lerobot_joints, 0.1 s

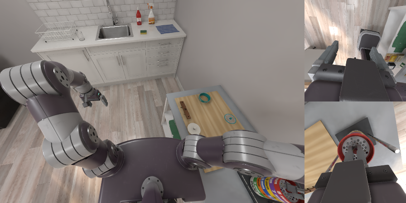R joints 112 25 30 79 5 34 -20, -112 -639 186, -3 -21 -98, -99 12 0, 14. L joints 23 8 28 100 0 44 -23, 388 330 232, 0 0 -100, 0 -100 0, 94. Torso joints 759. Base. Camera 10 -6 802, 55 -3 -83, -6 -100 0
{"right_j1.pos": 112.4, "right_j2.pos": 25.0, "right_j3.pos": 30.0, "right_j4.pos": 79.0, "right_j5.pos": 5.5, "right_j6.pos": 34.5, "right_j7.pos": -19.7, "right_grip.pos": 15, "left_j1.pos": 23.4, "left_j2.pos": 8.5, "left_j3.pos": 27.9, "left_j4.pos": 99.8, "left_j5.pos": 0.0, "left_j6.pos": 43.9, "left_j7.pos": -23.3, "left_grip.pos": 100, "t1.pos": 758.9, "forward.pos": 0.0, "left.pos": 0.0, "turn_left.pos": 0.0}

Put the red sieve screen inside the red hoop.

{"right_j1.pos": 112.4, "right_j2.pos": 25.0, "right_j3.pos": 30.0, "right_j4.pos": 79.0, "right_j5.pos": 5.5, "right_j6.pos": 34.5, "right_j7.pos": -19.7, "right_grip.pos": 30, "left_j1.pos": 23.4, "left_j2.pos": 8.5, "left_j3.pos": 27.9, "left_j4.pos": 99.8, "left_j5.pos": 0.0, "left_j6.pos": 43.9, "left_j7.pos": -23.3, "left_grip.pos": 100, "t1.pos": 758.9, "forward.pos": 0.0, "left.pos": 0.0, "turn_left.pos": 0.0}
